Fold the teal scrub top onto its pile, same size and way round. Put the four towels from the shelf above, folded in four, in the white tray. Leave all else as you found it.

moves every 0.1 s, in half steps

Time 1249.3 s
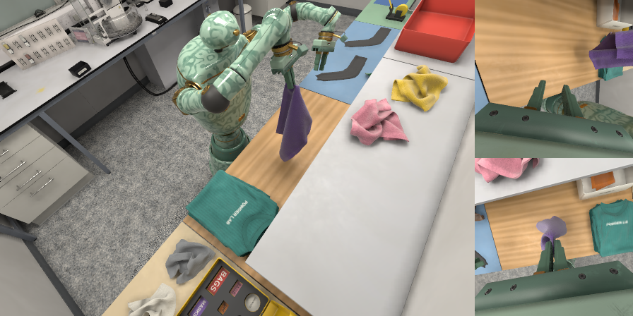C556 R530647422525595481440500420005e465627393 L575689497482585451423457453032e556661588

hold
hold
hold
hold
hold
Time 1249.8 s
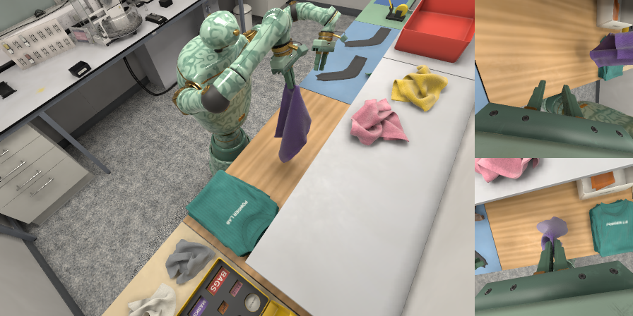C556 R530647422525595481440500420005e465627393 L575689497482585451423457453032e556661588

hold
hold
hold
hold
hold
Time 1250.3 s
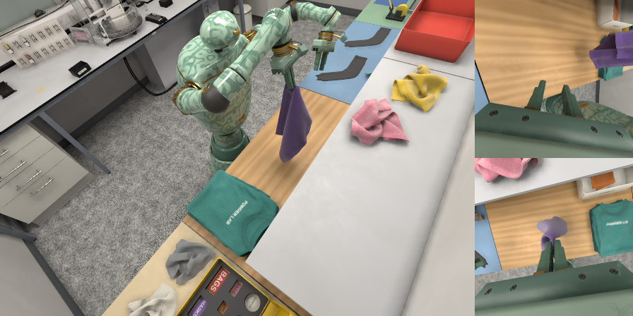C556 R530647422525595481440500420005e465627393 L575689497482585451423457453032e556661588

hold
hold
hold
hold
hold
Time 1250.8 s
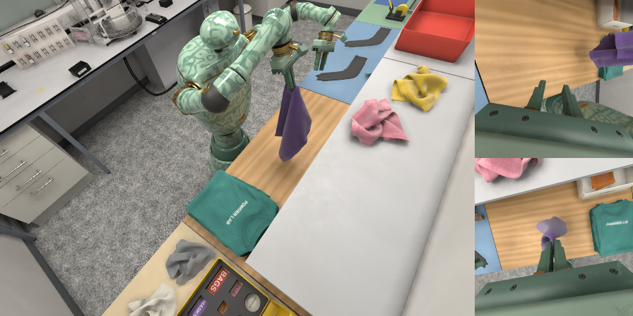C556 R530647422525595481440500420005e465627393 L575689497482585451423457453032e556661588

hold
hold
hold
hold
hold
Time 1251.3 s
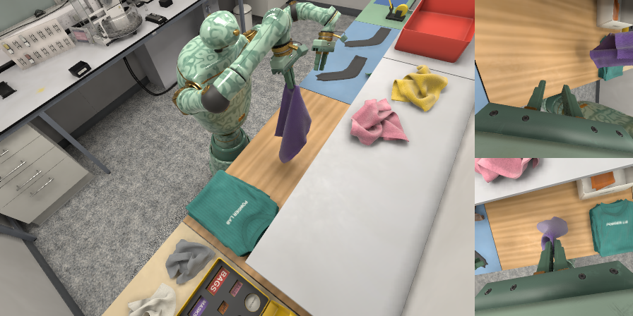C556 R530647422525595481440500420005e465627393 L575689497482585451423457453032e556661588

hold
hold
hold
hold
hold
